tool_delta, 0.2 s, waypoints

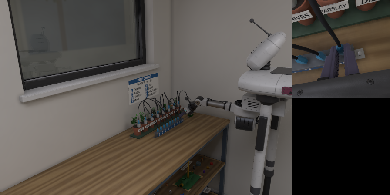R 274 737 1932, -57 69 45, 62 -1 78, 11. Base. Camera 1660, -1 28 96, 100 3 0

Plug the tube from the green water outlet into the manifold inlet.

R485500514500498501489 B501500500
